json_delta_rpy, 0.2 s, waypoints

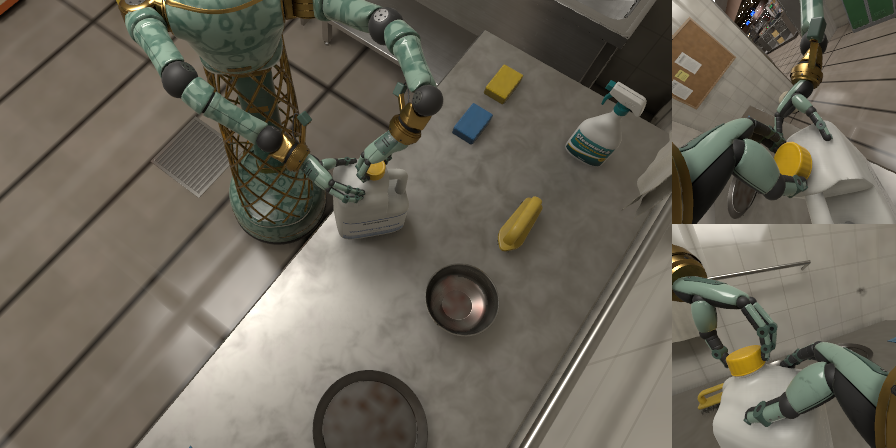R 474 233 1124, -2 89 -45, 99 9 14, 70, tips 23 -1 105, 19 79 106, 9 85 105. L 474 275 1166, 1 0 -100, -45 90 -1, 39, tips 13 -13 104, 17 -66 105, 3 -65 105. Camera 994 134 2188, -37 4 -93, 13 99 -1

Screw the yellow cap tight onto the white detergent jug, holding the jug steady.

{"right": {"position": {"x": -1.5, "y": 2.7, "z": -12.0}, "rotation": {"roll": -1.0, "pitch": 1.3, "yaw": 0.2}, "grip": 0.69, "thumb": {"thumb_x": -10.3, "thumb_y": 5.2, "thumb_z": 0.8}, "index": {"index_x": -1.3, "index_y": -1.4, "index_z": 0.2}, "middle": {"middle_x": -5.9, "middle_y": -6.9, "middle_z": 1.2}}, "left": {"position": {"x": 0.4, "y": -0.1, "z": -2.4}, "rotation": {"roll": 0.1, "pitch": 0.5, "yaw": 0.5}, "grip": 0.31, "thumb": {"thumb_x": 1.0, "thumb_y": -15.0, "thumb_z": -3.0}, "index": {"index_x": 0.0, "index_y": 11.0, "index_z": -2.0}, "middle": {"middle_x": 0.0, "middle_y": 4.0, "middle_z": -1.0}}}
